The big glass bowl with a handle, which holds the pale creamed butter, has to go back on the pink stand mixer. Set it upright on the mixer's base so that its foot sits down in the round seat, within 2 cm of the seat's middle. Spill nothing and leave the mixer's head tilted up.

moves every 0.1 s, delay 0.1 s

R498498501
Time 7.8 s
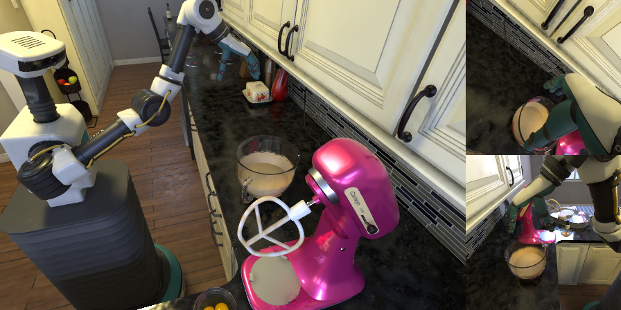C538 R503578455500600500596500527096t515488623i521606624m504606625r487607622l472604602e437591425

Rt507504501i500503499m500501500
Rt537527501i501509496m500509499r500504499
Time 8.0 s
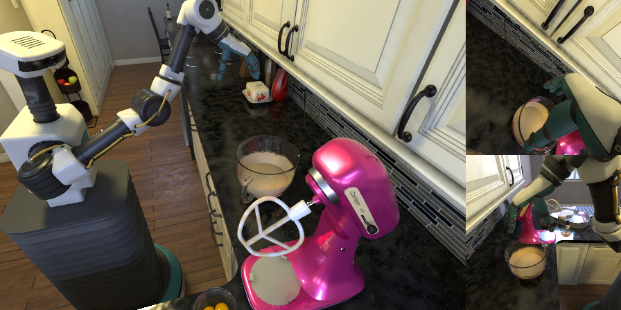C538 R503578455500600500596500527096t515488623i521606624m504606625r487607622l472604602e437591425

Rt558557487i503525486m500522495r499513495l497504497
Rt550581467i505530479m500539482r497528485l494509493
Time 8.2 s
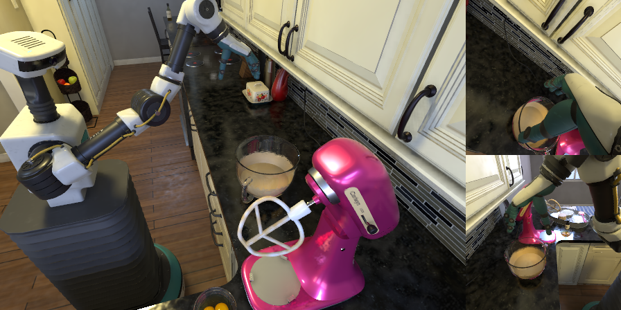C538 R503578455500600500596500527094t539502625i522611622m504612625r487609621l472604602e436591425

Rt510587453i505527478m500535479r496531480l490516486
Rt485561464i503516485r496521484l491516485
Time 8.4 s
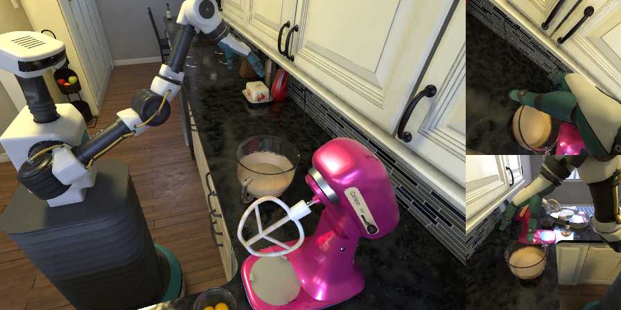C538 R503578455500600500596500526073t575541612i524627613m504631619r486621616l470607601e436591425

Ri501505495l494508492
Rt489509496i500499500m501501499l498503497
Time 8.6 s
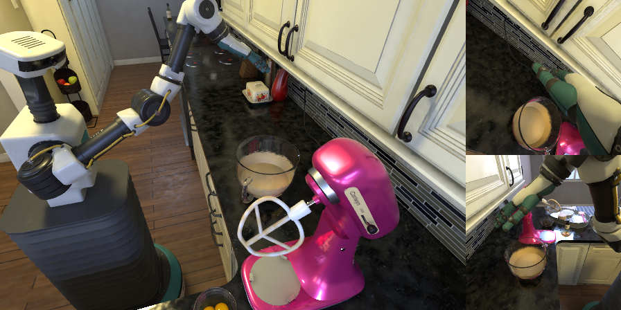C538 R503578455500600500596500526034t566596578i527640601m504651604r483641601l462619590e436591425

Ri498480512m501489509r500496504l499500499
Rt502498502i497458511m501464516r502477513l501491505
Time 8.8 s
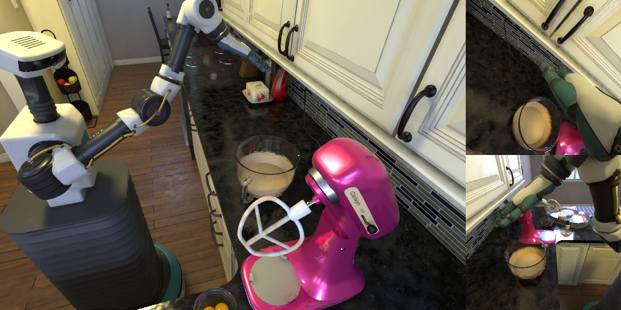C538 R503578455500600500596500526029t560601576i526638603m504651604r482642600l461619590e436591425

Rt504495503i497450501m500445510r503454512l504471510
Ri498463493m500449498r503451503l506458503
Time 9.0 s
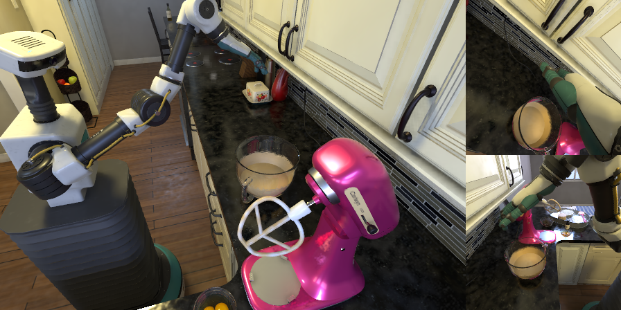C538 R503578455500600500596500526012t560601577i525618613m505637614r483635607l461617592e436591425

Rm500470492r502463494l505465496
Rt501500499i500494497l503481494
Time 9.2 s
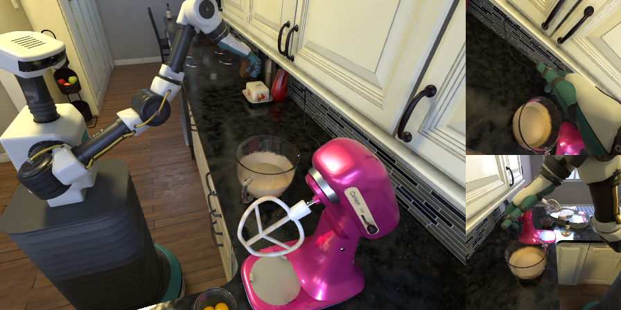C538 R503578455500600500596500526000t564596579i523584607m505591615r486591612l467582598e436591425

Rt501499500m500496498r501493497
Rr500497498l501496497
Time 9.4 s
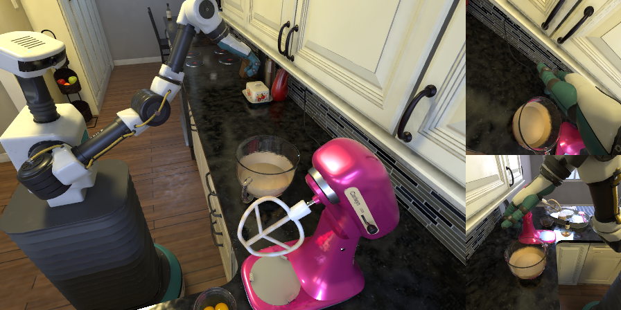C538 R503578455500600500596500526000t564597579i523581605m505585611r486581608l467572593e436591425

R498495500r500498498
R497487500e498489499
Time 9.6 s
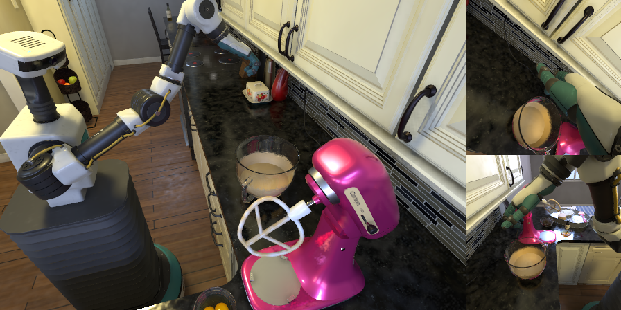C538 R503578455500600500596500527000t564596579i523580605m505584611r487579607l469569592e436591425

R497480500500500499500e497480498
R497478500e496478499
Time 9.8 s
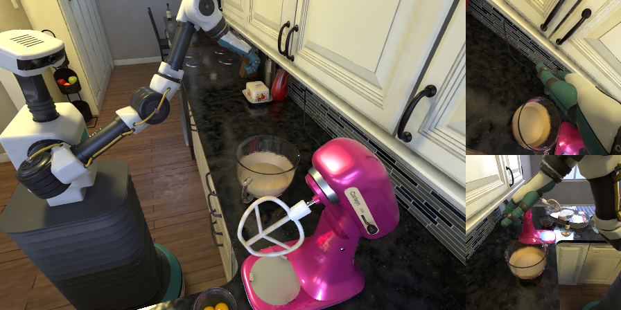C538 R503575455500600500596500527000t565596580i523580605m505584611r487578606l469568591e436589424

R499488501e498485499
R501495502
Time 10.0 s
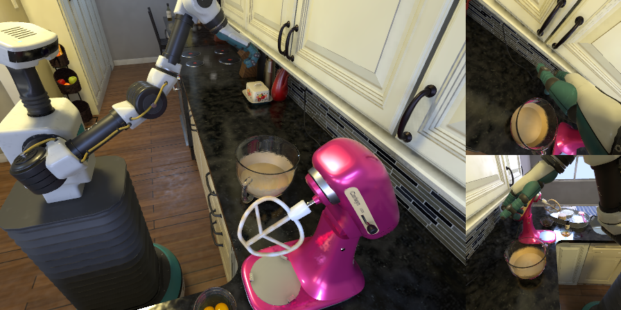C538 R503571454500600500596500527000t565596580i523580605m505584611r487578606l469568591e435584424

R501501502500500501500
R500500501
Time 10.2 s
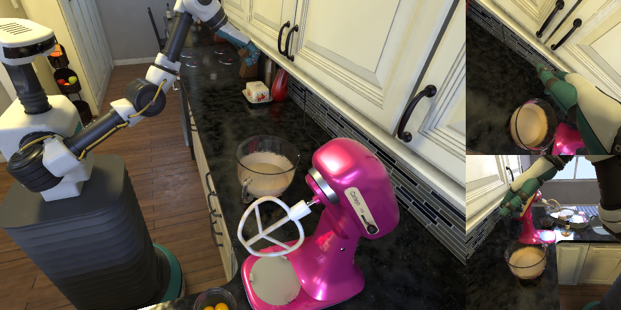C538 R503571455500600500596500527000t565596580i523580605m505584611r487578606l469568591e435582424

hold
hold
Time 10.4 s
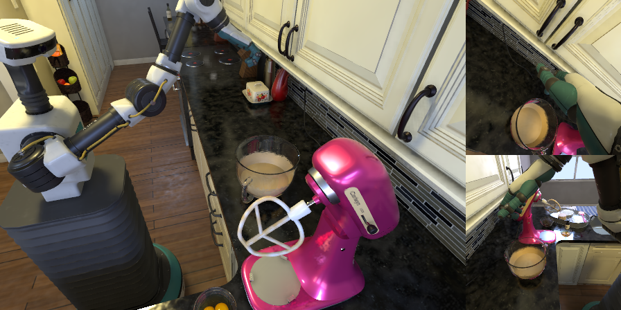C538 R504571455499600500596501526000t565596580i523580605m505584611r487578606l469568591e435582423

hold
R499499501503498499500
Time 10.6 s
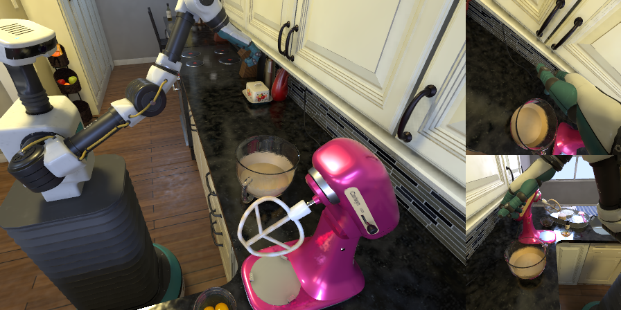C538 R504571455500600500596500526000t565596580i523580605m505584611r487578606l469568591e435582423

R502501500506495499500
R504503498509492498500
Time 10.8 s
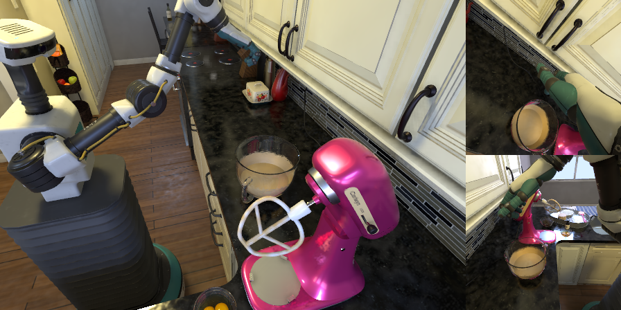C538 R503571455500600502596499528000t565596580i523580605m505584611r487578606l469568591e435583423

R505503497511490497500
R507504495513489495500
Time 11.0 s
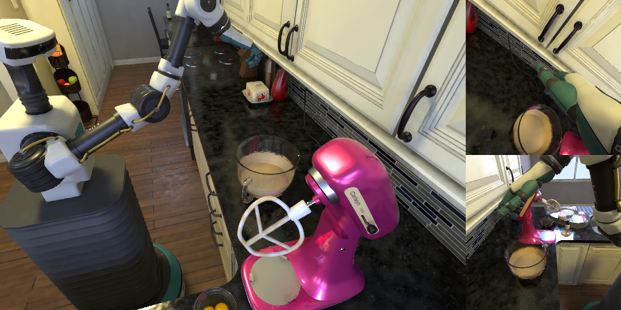C538 R505572455502600510594495534000t565596580i523580605m505584611r487578606l469568591e438586422

R509505493516488493500
R510509489518486489500
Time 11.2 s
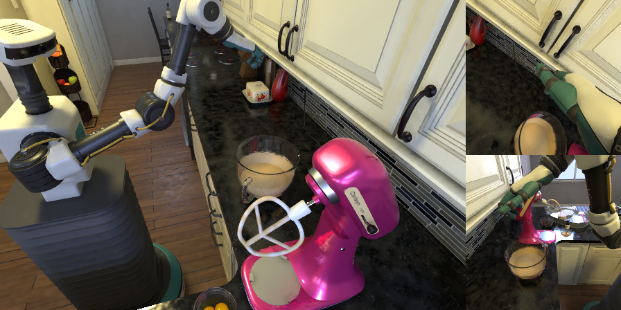C538 R507573454504598520590488541000t565596580i523580605m505584611r487578606l469568591e441592420

R510512484519485486500
R510515480519486482500
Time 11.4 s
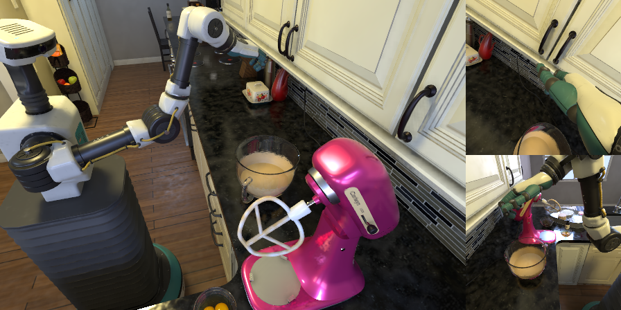C538 R510575452510594533584474547000t565596580i523580605m505584611r487578606l469568591e444601417

R509516478519488479500
R506518476519490477500
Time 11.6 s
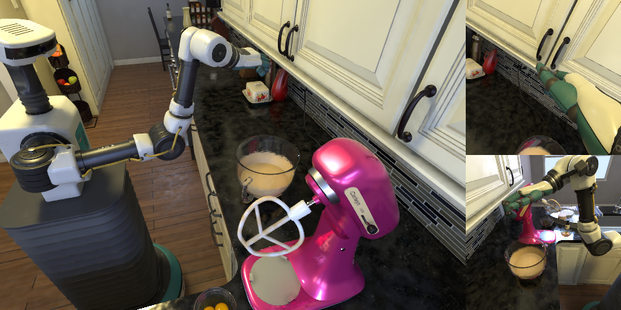C538 R512578448518587547575457550000t565596580i523580605m505584611r487578606l469568591e447613412

R503520475519491476500
R499522475520493475500
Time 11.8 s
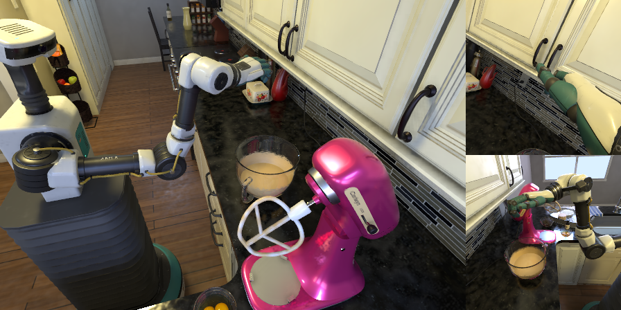C538 R514582443528576559563439548000t565596580i523580605m505584611r487578606l469568591e449626405

R495524474521495475500
R491525473522497477500
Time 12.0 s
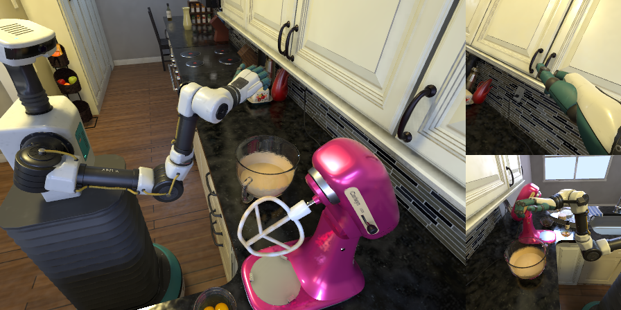C538 R514586438538560570548422541000t565596580i523580605m505584611r487578606l469568591e447641395

R489528470523499478500
R487529466525502481500
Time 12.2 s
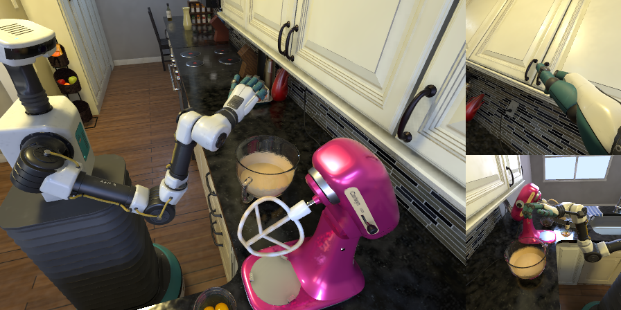C538 R513591432545542579534410529000t565596580i523580605m505584611r487578606l469568591e441655384

R487531463527504485500
R489528464526506491500
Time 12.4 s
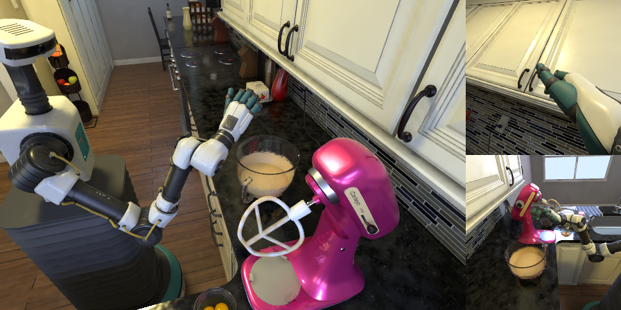C538 R510596425551521584521403511000t565596580i523580605m505584611r487578606l469568591e433667372

R492525466524508496500
R493524468522509500500
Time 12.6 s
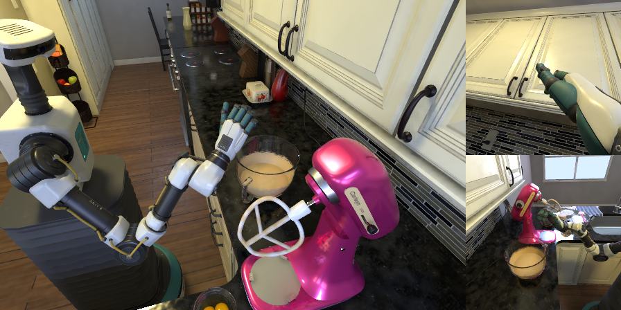C538 R508601418555503583516402493000t565596580i523580605m505584611r487578606l469568591e423674362

R495527466524511505500e463514474
R496529465525511508500e462514488
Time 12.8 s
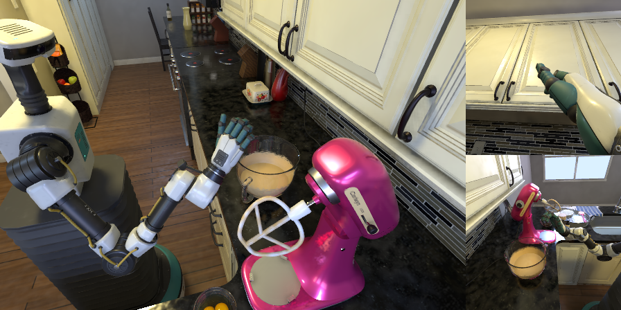C538 R507606411560491579516404477000t565596580i523580605m505584611r487578606l469568591e415678356

R497524472521510508500e472509490
R499518482515507507500e483504490
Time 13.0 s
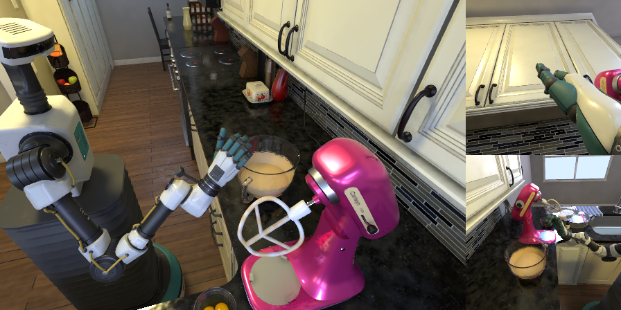C538 R506612403567481572519411459000t565596580i523580605m505584611r487578606l469568591e407681353

R501515486512506508500
R501514487512506508500
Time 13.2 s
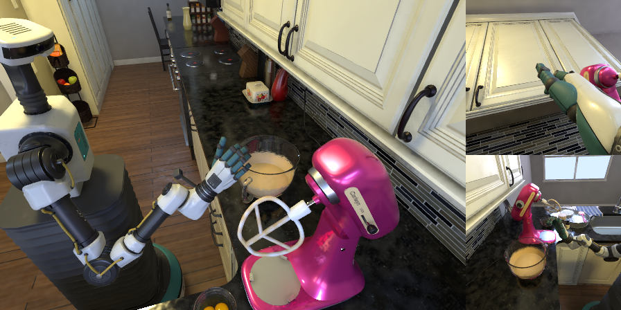C538 R506614400570478568521415451000t565596580i523580605m505584611r487578606l469568591e403682351

R500519485516507511500
R501526483521507514500
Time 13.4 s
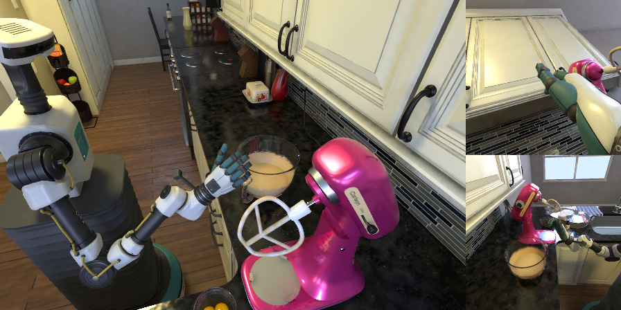C538 R507619396575476561524423441000t565596580i523580605m505584611r487578606l469568591e400682349

R503530484524507517500
R505529487525507518500
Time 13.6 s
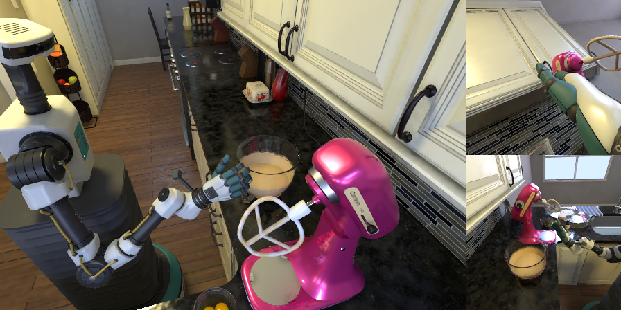C538 R507625392581476554529437428000t565596580i523580605m505584611r487578606l469568591e397684350

R506529491525507518500
R506527495524506517500
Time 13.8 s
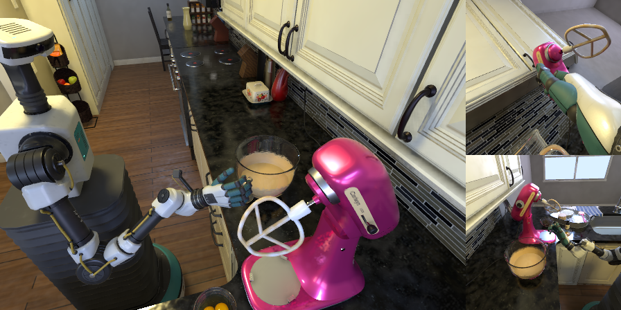C538 R509631389586478545532455416000t565596580i523580605m505584611r487578606l469568591e395685353

R507523499522505515500
R507520502519504513500
